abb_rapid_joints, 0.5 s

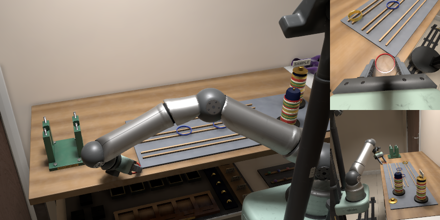R joints -61 58 30 61 -56 102 -38, 310 533 16, 46 -53 -71, -76 -65 0, 58. Torso joints 441. Camera -667 688 856, 81 -23 -53, -29 -96 -2
MoveAbsJ [-61.2,58.1,29.9,61.3,-55.8,102.0,-38.3], vmax, fine, tool0;
g_MoveTo 58.4;
Set_torso [440.7];

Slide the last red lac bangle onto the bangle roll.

MoveAbsJ [-59.0,54.4,31.8,64.2,-55.4,104.0,-38.2], vmax, fine, tool0;
g_MoveTo 53.2;
Set_torso [441.7];
